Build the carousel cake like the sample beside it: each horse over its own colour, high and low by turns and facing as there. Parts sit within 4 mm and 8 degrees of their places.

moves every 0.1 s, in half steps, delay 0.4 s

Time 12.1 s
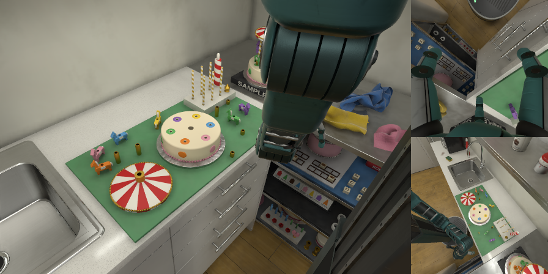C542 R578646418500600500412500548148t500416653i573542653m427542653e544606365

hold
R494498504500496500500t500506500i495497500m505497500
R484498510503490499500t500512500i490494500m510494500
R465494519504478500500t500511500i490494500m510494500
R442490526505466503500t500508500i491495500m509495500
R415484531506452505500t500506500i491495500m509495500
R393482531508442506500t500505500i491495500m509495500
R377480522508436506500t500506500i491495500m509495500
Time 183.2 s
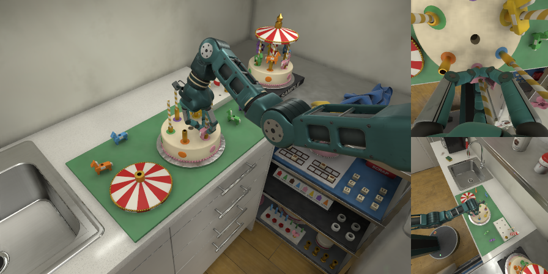C542 R502635413519598505595481524010t500493652i507504652m479512653e547591363

hold
hold
Rt500502499i496498498m505497498
Rt500501500i499500500m501500500
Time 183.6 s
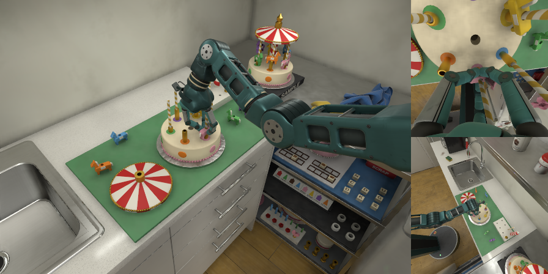C542 R502636413518598505595481524010t500493652i507504652m479512653e547591363

Rt500499500i501500500m499500500
Rt500498500i502501500m499501500
Rt500498500m499501500
Rt500497500i503501500m498501500
Rt500488500i511506500m494504500
Rt500483500i515509500m490506499
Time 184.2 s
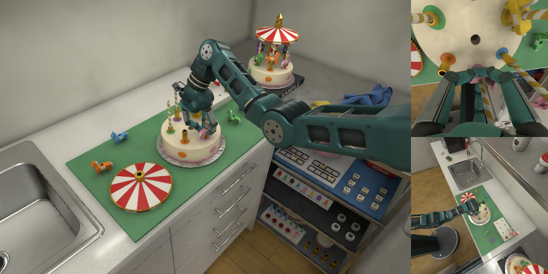C542 R502636413518598505595481524011t500492652i507504653m477513653e547591363

Rm492504499
Rm497502500
Rm501499500
Rt500499500m503498500
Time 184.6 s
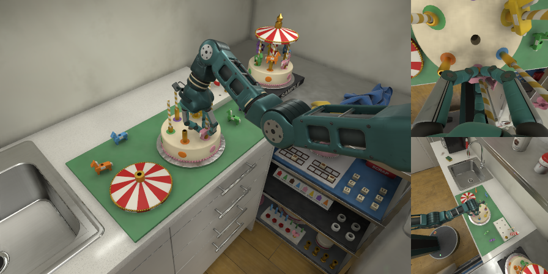C542 R502636413518598505595481524021t500486652i511507653m474515653e547591363

R500494500m504498500
R500484500m504498500
R500466500m504498500
R500444500m504498500
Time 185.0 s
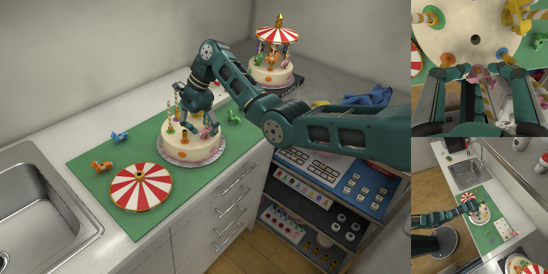C542 R502636413518598505595481524044t500473652i524514653m468518653e547591363

R500422500m503498500
R500402500
R500402497i499499500
R498414496503500502500t500504499i494497498m505497498
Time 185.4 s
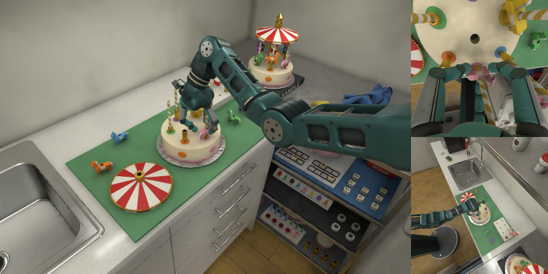C542 R502634413518598505595481524042t500472652i524514653m472516653e546590363

R489444491506500505500t500501500i499499500m502499500
R472476483508500509500t500502499i497498499m503498499
R455510473501500508500t500499501i502501501m499500501
R439538465492500507500
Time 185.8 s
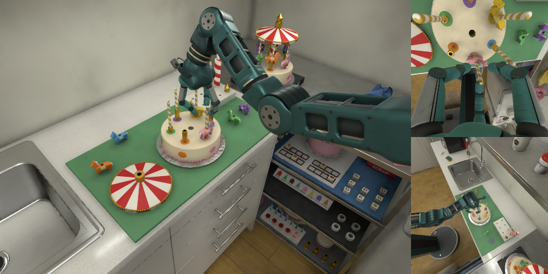C542 R502615413518598506595481524039t500472652i524514653m475514652e544583366

R430560460489500507500
R423574455493498512500
R420580452496498518500
R420582452498500519500
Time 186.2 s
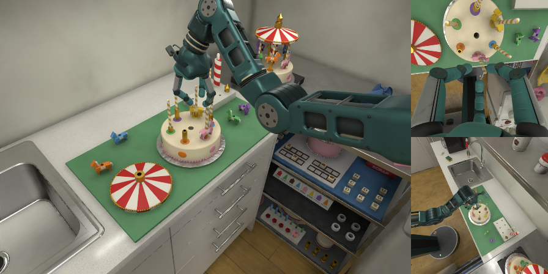C542 R497608410513599509596485524033t500474652i521512652m478513652e542583365

R426578455498500519500
R434572461499500517500
R444558468500500513500
R459544475499500507500
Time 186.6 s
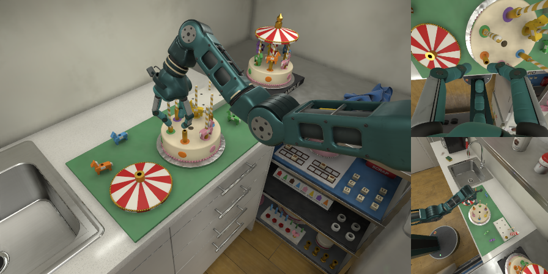C542 R484620402507600504596492525036t500473653i522513653m477513653e538587359

R476526486
R489512494
hold
hold
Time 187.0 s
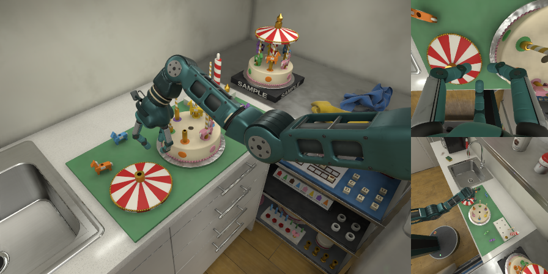C542 R469635393496600502597504525036t500473653i522513653m477513653e536592353

B501500500
B508500500
B521500500
B536500500
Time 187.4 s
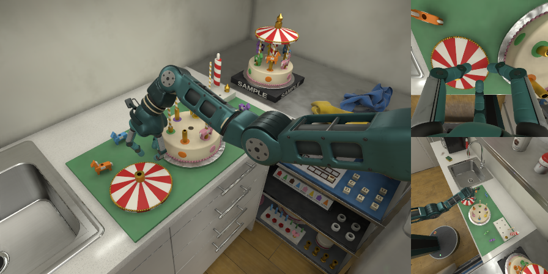C542 R464640390494600502597506525036t500473653i522513653m477513653e535591351

B549500500
B558500500
B563500499
B563500499
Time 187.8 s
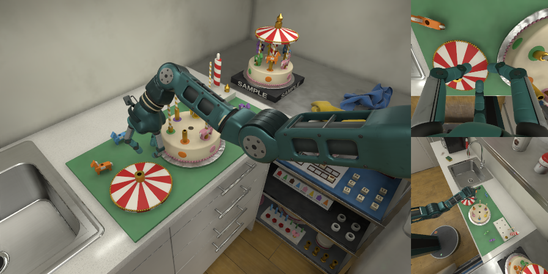C542 R463639392493600503597506525036t500473653i522513653m477513653e533591354

B559500499
B549500500
B537500500
B522500500
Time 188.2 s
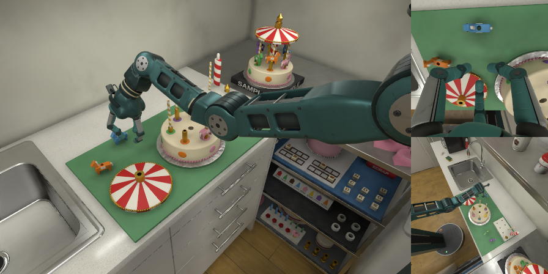C542 R446641409494600502597506525036t500473653i522513653m477513653e517591369

hold
hold
hold
hold
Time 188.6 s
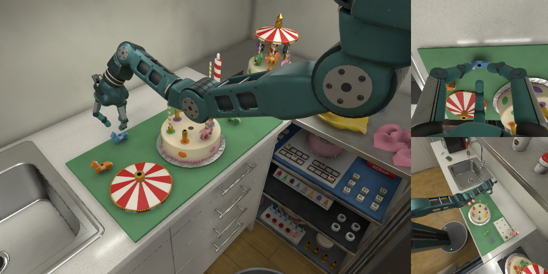C542 R430641425494600502597505525036t500473653i522513653m477513653e502591384

hold
hold
hold
hold
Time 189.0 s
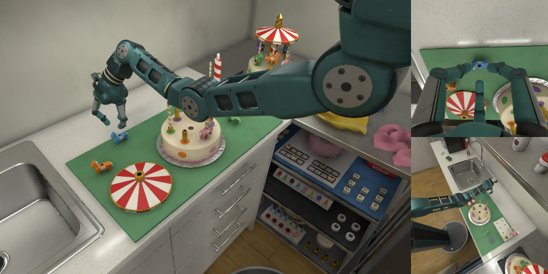C542 R430640424493600503597506525036t500473653i522513653m477513653e501591386

hold
hold
R498510499
R500518497
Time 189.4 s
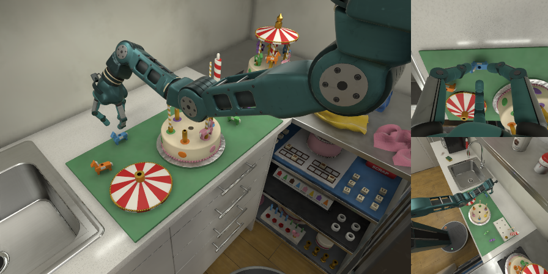C542 R430641425494600502597505525036t500473653i522513653m477513653e501591386

R501520496
R501514496499498502500
hold
R500502500500500500500
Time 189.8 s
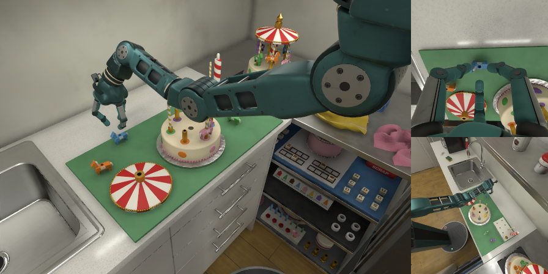C542 R430641425494600502597506525036t500473653i522513653m477513653e501591385

hold
hold
R500514500
R500528500
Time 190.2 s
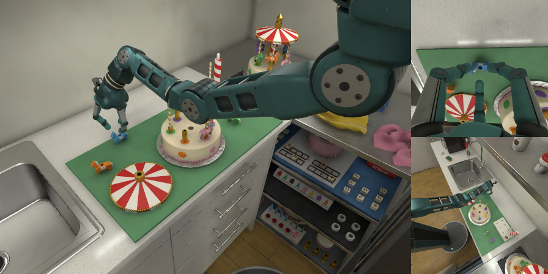C542 R430644424493600502596506526036t500473653i522513653m477513653e501593385

R503544500
R502548501t500504500i497498500m503499500
R502542501t500506500i495497500m504497500
R499524502t500506500m505497500
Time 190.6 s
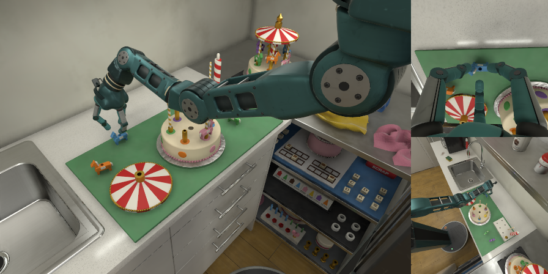C542 R430646424494600502597506525036t500473653i522513653m477513653e501592385

R500510500t500506500i495497500m505497500
Rt500506500i495497500m505497500
Rt500501500i495497500m501500500
R500502500i494497499
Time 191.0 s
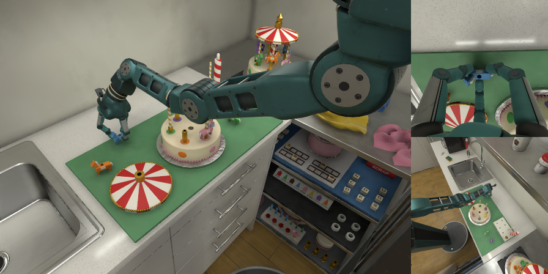C542 R430654424494600502597506525028t500478653i519511653m480512653e501592385

Ri494496499
Rt500502499i497499499m503498499
Rt500506498i495497497m508496497
Rt500507497i493496495m510494495
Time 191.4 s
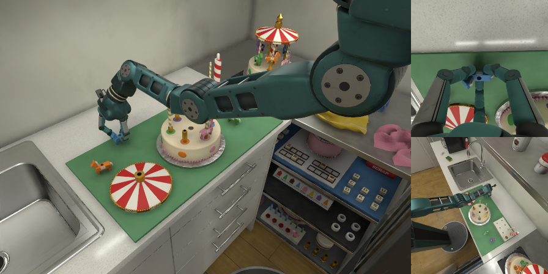C542 R430655424493600502597506525021t500482653i515509653m482511654e501592385

Ri493496496
hold
R500498500m509495496
R500490500e501492498
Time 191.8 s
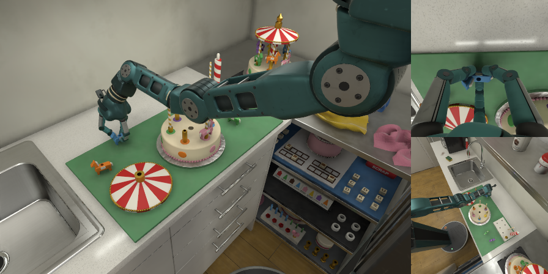C542 R430655424494600502597506525019t500483653i512507653m481511653e501592385

R500474500e500476500
R500458500e500462500
R500446500e501458498
R501448498e501460498
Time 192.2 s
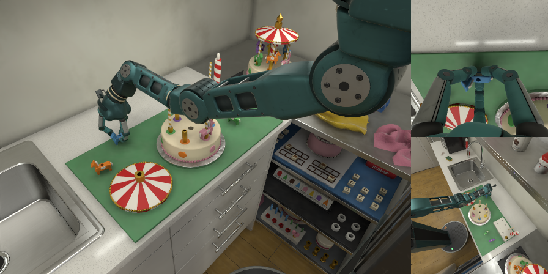C542 R430655424493600502597506525016t500485651i511506651m482511653e501592385

R500456500e501460498
R500462500e500460500
R500462500e500460500
R500462500e500458500
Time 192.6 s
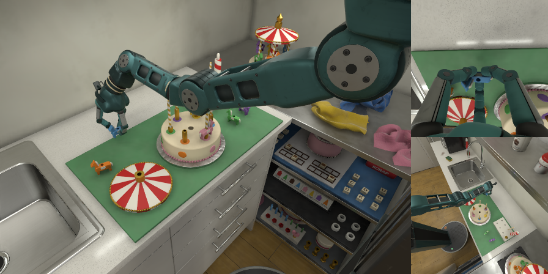C542 R430647424493600502597506525016t500485651i511506651m482511653e501586385

R500470500e500456500
R500484500e500470500
hold
hold
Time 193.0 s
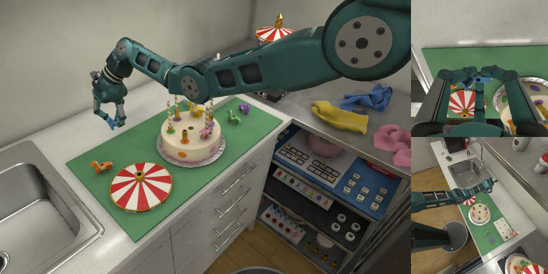C542 R430638424493600502597506525016t500485651i511506651m482511653e501578385

hold
hold
R502488501
R504474501500494500500
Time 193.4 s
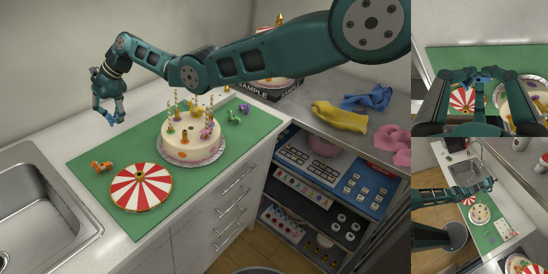C542 R430635424494600502597506525016t500485651i511506651m482511653e501572385

R508452503502478501500
R513438505504460501500
R523434513510440503500
R532442515515428507500
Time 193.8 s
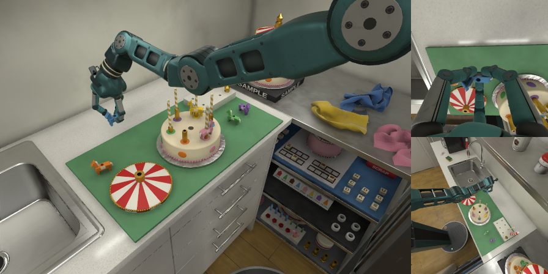C542 R430634424493600502597506525016t500485651i511506651m482511653e501572385

R536452516526424515500
R540462514537428521500
R541472512549436525500
R540476511556444529500
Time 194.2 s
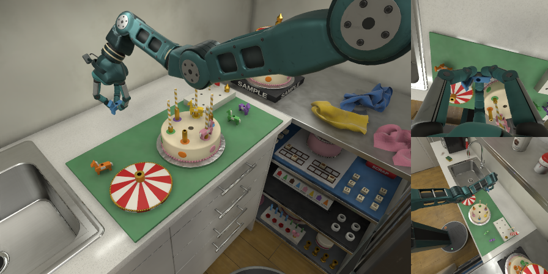C542 R433623425492600504587505549015t500485651i511506651m482511653e502570388

R540484511563448529500
R540486514569452526500
R540488516572456516500
R542488518573460507500
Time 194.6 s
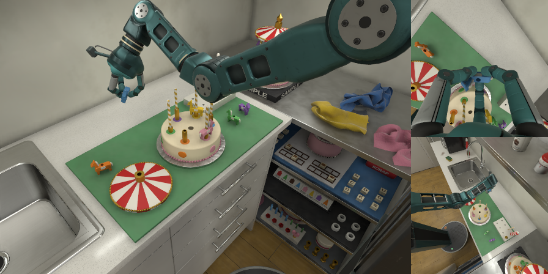C542 R440614429472594520552497585015t500485651i511506651m482511653e509579387

R545488517575460495500
R548488517573462481500
R550484517570464466500
R552484515567466456500
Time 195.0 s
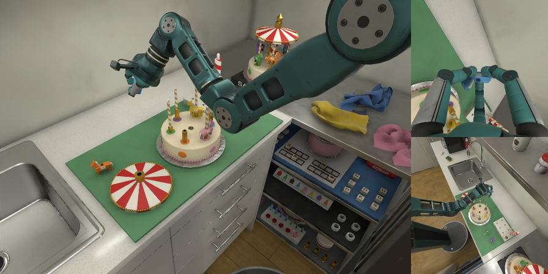C542 R448610433444567548521456587015t500486651i511506651m482511653e521594378

R553484514564466448500
R555484510557468443500
R556480506554468441500
R557480502554468438500
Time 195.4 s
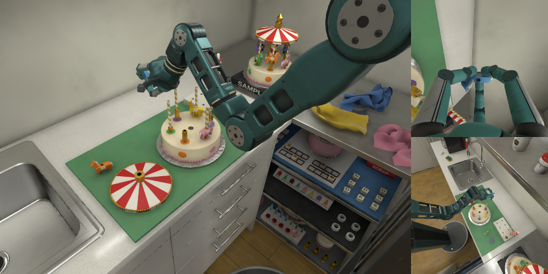C542 R458607437437549561491418556015t500486651i511506651m482511653e528601371

R557482496551468435500
R556482493549466434500
R556482490543466432500
R555482488537464430500
